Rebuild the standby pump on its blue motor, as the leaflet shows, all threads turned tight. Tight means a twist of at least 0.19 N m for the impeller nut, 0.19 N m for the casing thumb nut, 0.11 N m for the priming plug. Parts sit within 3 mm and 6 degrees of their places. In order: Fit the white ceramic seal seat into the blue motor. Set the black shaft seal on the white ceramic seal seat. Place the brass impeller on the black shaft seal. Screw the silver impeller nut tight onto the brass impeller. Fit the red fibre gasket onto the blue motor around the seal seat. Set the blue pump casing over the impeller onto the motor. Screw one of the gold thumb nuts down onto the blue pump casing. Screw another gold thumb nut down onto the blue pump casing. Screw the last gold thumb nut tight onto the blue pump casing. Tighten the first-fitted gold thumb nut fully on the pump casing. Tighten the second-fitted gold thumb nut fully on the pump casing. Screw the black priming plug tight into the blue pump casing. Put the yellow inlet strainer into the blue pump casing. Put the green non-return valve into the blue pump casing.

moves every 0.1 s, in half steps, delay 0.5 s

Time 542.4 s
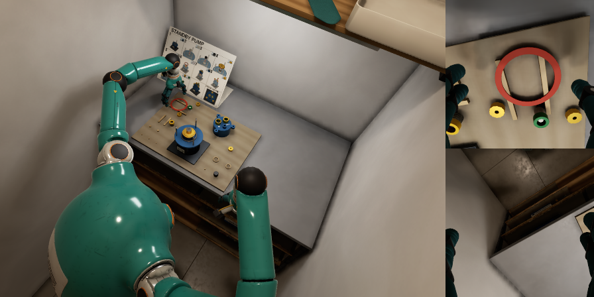C555 R532697323500600501451499587126t500425646i512574647m488574647e532662252 L467769516500600499559501581108t500564647i512438648m488438648e415702463

Lt500503500i500498500m500498500
Lt500509500i500492500m500492500
Lt500512500i500489500m500489500
Lt500511500i500489500m500489500
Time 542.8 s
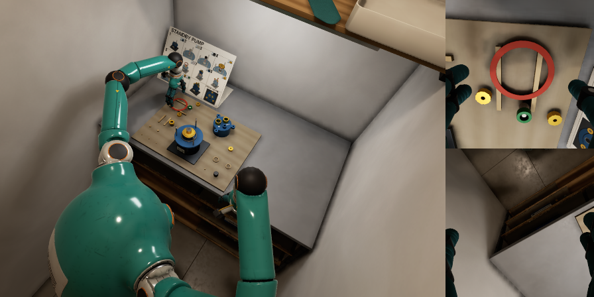C555 R532697323500600501451499587126t500425646i512574647m488574647e531662252 L468769516500600499550500586103t500560646i512440647m488440647e416701463

Lt500508500i500492500m500492500
hold
Lt500502499
hold
